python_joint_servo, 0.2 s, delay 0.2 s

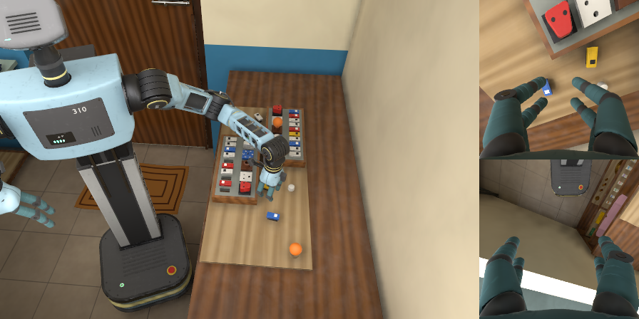R joints 127 44 -101 115 -60 92 159, 380 -130 427, 0 0 -100, 0 100 0, 112, tips 19 -66 131, 19 66 131, -19 66 131, -19 -66 131. L joints -31 41 41 104 -130 99 113, 268 547 121, -1 -1 -100, -67 74 0, 37, tips 19 26 131, 19 -27 131, -19 -26 131, -19 26 131. Torso joints 806. Base. Camera 926 226 1132, -62 20 -76, 30 95 0
right.servo_j([2.209, 0.761, -1.767, 2.003, -1.053, 1.614, 2.779])
right.gripper.move(0.112)
right.move_thumb(0.019, -0.066, 0.131)
right.move_index(0.019, 0.066, 0.131)
right.move_middle(-0.019, 0.066, 0.131)
right.move_ring(-0.019, -0.066, 0.131)
left.servo_j([-0.534, 0.718, 0.710, 1.813, -2.262, 1.724, 1.975])
left.gripper.move(0.037)
left.move_thumb(0.019, 0.026, 0.131)
left.move_index(0.019, -0.027, 0.131)
left.move_middle(-0.019, -0.026, 0.131)
left.move_ring(-0.019, 0.026, 0.131)
torso.move(0.806)
base.move(0.000, 0.000, 0.000)

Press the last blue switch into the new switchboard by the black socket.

right.servo_j([2.208, 0.761, -1.768, 2.004, -1.053, 1.613, 2.779])
left.servo_j([-0.325, 0.761, 0.481, 1.607, -2.322, 1.617, 2.225])
left.move_thumb(0.019, 0.027, 0.132)
left.move_index(0.019, -0.026, 0.131)
